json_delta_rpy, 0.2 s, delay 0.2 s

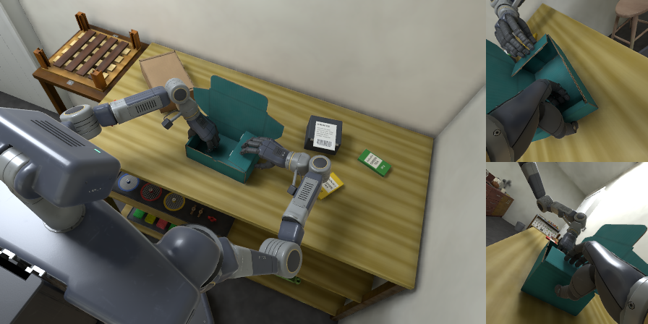R 535 -160 80, 1 64 -77, 2 76 64, 57, tips 15 11 124, 21 82 125, 4 83 125, -13 83 122, -27 85 109. L 539 36 22, 0 14 -99, 2 99 14, 49, tips 15 -15 124, 21 -78 125, 4 -79 125, -12 -80 121, -28 -82 109. Base. Camera -66 -346 1053, 50 18 -85, 43 -90 7

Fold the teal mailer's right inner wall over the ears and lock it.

{"right": {"position": {"x": -0.3, "y": 0.1, "z": -0.1}, "rotation": {"roll": -0.3, "pitch": -0.4, "yaw": -0.1}}, "left": {"grip": 0.52, "thumb": {"thumb_x": -0.7, "thumb_y": 0.2, "thumb_z": 1.0}, "index": {"index_x": 0.0, "index_y": -0.9, "index_z": 0.2}}}
